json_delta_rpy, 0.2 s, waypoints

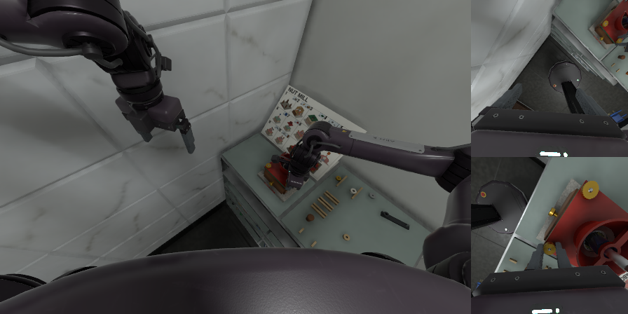R 418 -239 119, 0 0 -100, 95 -32 0, 24. L 394 149 440, 0 0 -100, -34 -94 0, 110. Base. Camera 129 -3 744, 57 -2 -82, -4 -100 0

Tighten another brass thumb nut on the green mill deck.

{"right": {"position": {"x": 0.0, "y": -1.1, "z": 0.3}, "rotation": {"roll": 0.0, "pitch": 0.1, "yaw": -26.5}, "grip": 0.00}, "left": {"position": {"x": -0.2, "y": -0.2, "z": 0.0}}, "base": {"forward": -0.1, "left": -0.1, "turn_left": 0.0}}
